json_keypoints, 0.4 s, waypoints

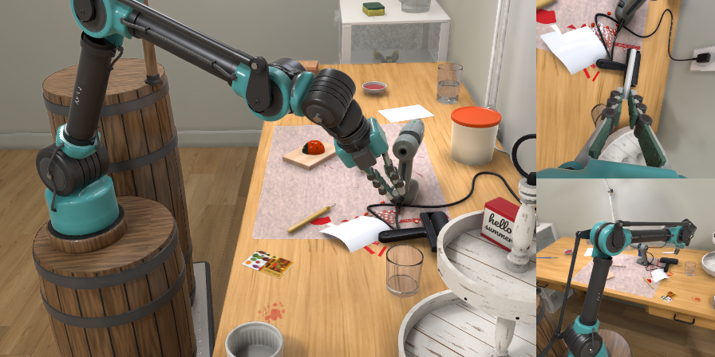R 590 635 170, -18 53 -83, 24 84 48, 11. Camera 1540 304 733, -88 9 -47, 12 99 -5
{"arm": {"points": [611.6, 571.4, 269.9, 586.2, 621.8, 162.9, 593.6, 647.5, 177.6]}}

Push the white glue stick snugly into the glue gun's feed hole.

{"arm": {"points": [537.6, 569.4, 228.2, 493.8, 644.7, 145.1, 501.9, 659.1, 156.3]}}
